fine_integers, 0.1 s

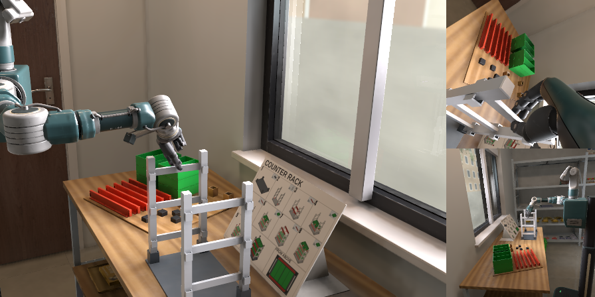R 554 -288 303, 41 8 -91, -15 99 2, 7, tips 14 34 125, 23 56 126, 6 57 125, -10 42 56, -22 42 51. Base. Camera 394 -1628 776, 21 93 -30, 98 -21 2
55381,-28757,30297,-1985,27048,711,741,1385,3422,12514,2330,5592,12612,599,5735,12520,-990,4234,5613,-2177,4174,5103,0,0,0

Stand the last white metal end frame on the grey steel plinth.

55110,-28363,33077,-2255,27073,662,1314,1435,3080,12465,2331,6130,12564,590,6220,12521,-996,4247,5758,-2117,4133,5141,1,0,0
